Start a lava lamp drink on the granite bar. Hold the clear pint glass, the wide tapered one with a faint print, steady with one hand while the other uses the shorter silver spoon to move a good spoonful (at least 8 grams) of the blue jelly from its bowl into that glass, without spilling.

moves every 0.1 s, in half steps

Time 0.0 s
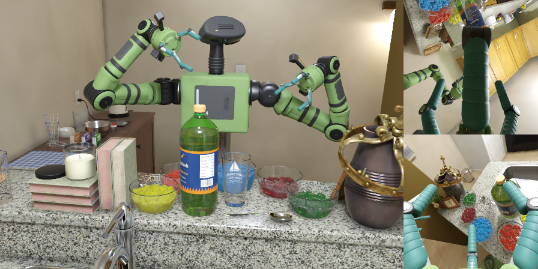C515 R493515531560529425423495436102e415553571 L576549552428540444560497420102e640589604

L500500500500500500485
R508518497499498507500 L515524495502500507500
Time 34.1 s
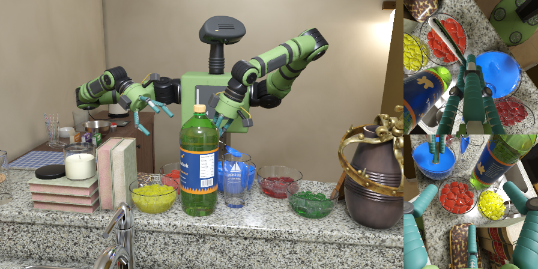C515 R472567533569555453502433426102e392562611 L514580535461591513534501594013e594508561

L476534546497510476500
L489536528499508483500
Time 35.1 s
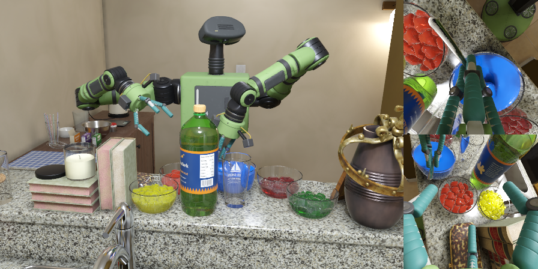C515 R471567533569555452502433426102e392562611 L518598538468593516540498592013e594515556

L510518495e516522490
L507512498
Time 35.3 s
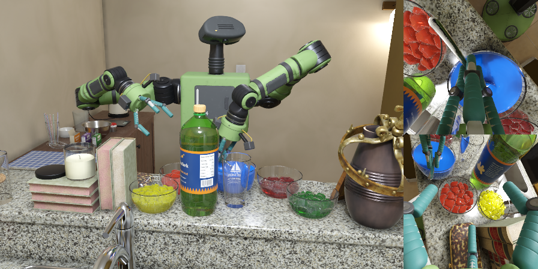C515 R471567533569555453502433426102e392562611 L519600538467593516540498592014e595517555

hold
hold
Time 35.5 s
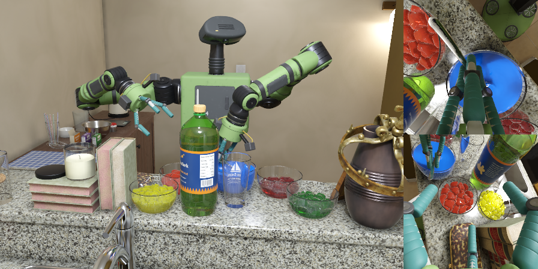C515 R472567533569555453502433426102e392562611 L519600538467593516540498592014e596518554

hold
hold
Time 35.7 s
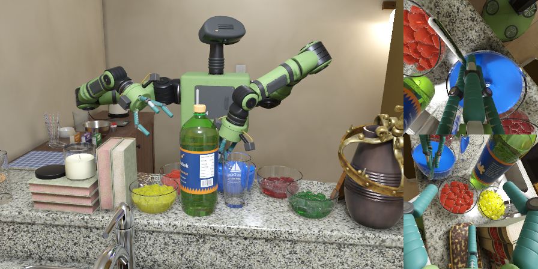C515 R471567533569555453502433426102e392562611 L519600538467593516540498592014e596518554

hold
hold
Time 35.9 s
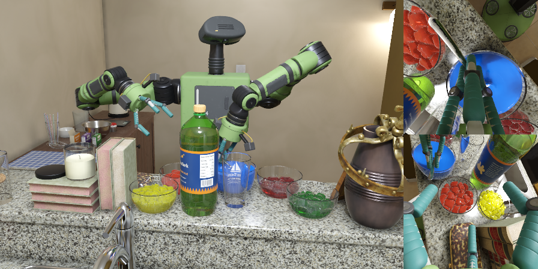C515 R471567533569555453502433426102e392562611 L519600538467593516540498592014e596518554

L501500498502500501514
hold
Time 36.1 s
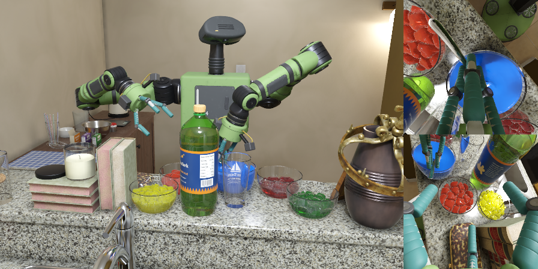C515 R471567533569555453502433426102e392562611 L519600538467593516540498592024e596518554

L500500500
hold
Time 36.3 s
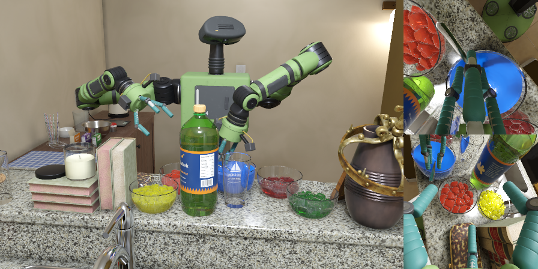C515 R471567533569555453502433426102e392562611 L519600538467593517540498592028e596518554

L504490498
L514470493
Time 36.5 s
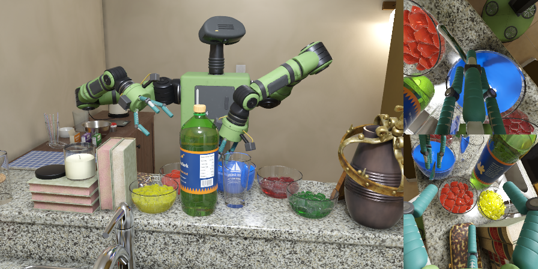C515 R471567533569555453502433426102e392562611 L519600538467593517540498592028e596518554

L519444490
L515424492
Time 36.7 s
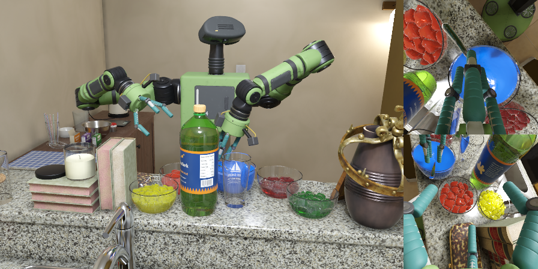C515 R471567533569555453502433426102e392562611 L521593537467593517540498592028e598517556

L508408497
L503394500
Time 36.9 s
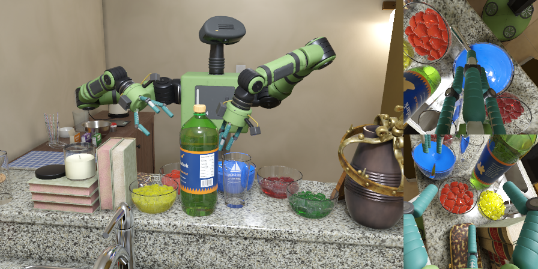C515 R472567533569555453502433426102e392562611 L522585536467593516540498592028e600515559

L499404502
L497440500
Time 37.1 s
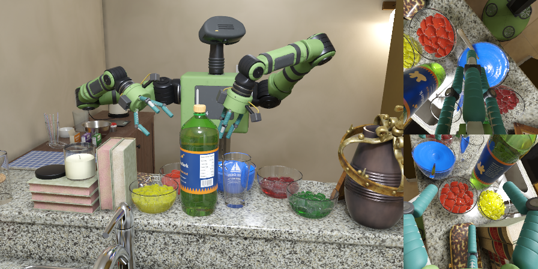C515 R471567533569555453502433426102e392562611 L522577536467593516540498592028e601512561

hold
hold
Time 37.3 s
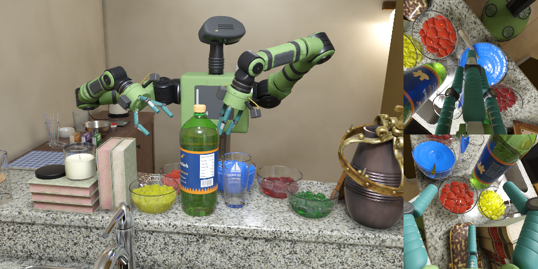C515 R471567533569555453502433426102e392562611 L522574537467593516540498592028e600511562

hold
hold
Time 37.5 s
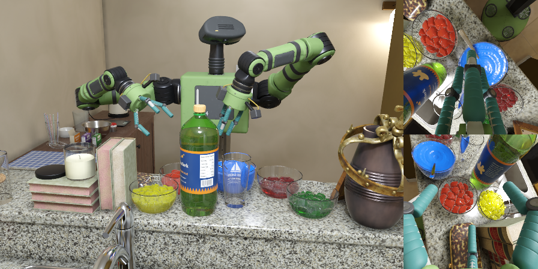C515 R471567533569555453502433426102e392562611 L522574536467593517540498592028e600511562

hold
hold
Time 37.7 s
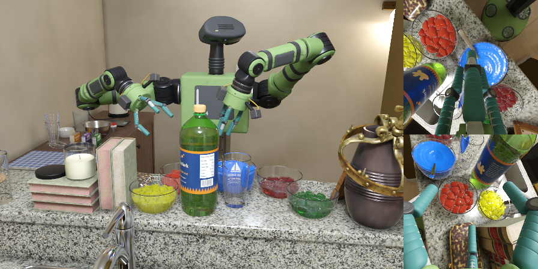C515 R471567533569555453502433426102e392562611 L522574536467593517540498592028e600511562

hold
hold
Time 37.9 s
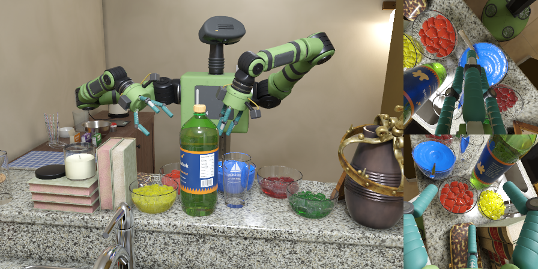C515 R471567533569555453502433426102e392562611 L522574536467593517540498592028e600511562

hold
hold
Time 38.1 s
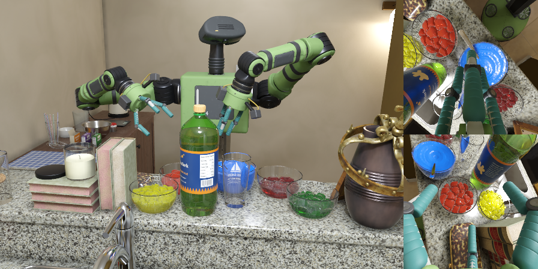C515 R471567533569555453502433426102e392562611 L522574536467593517540498592028e600511562

hold
hold
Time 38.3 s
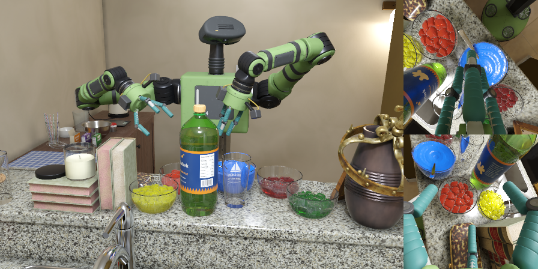C515 R471567533569555453502433426102e392562611 L522574536467593517540498592028e600511562

hold
hold
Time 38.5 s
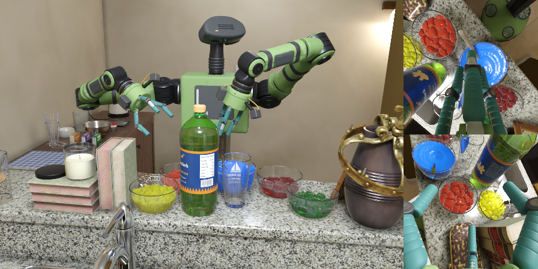C515 R471567533569555453502433426102e392562611 L522574536467593517540498592028e600511562

hold
hold
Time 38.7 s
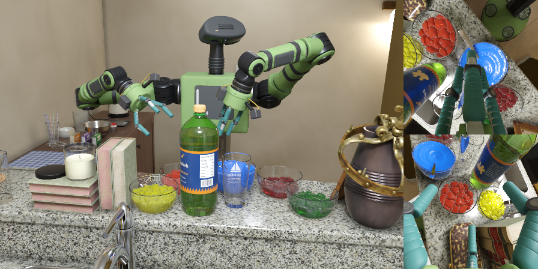C515 R471567533569555453502433426102e392562611 L522574536467593517540498592028e600511562

hold
hold
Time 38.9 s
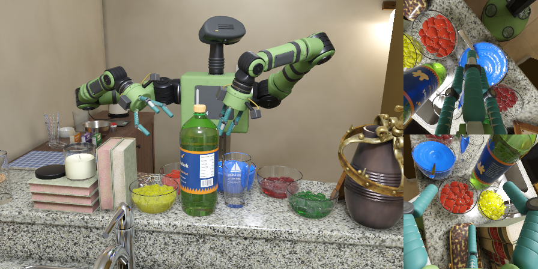C515 R471567533569555453502433426102e392562611 L522574536467593517540498592028e600511562

done
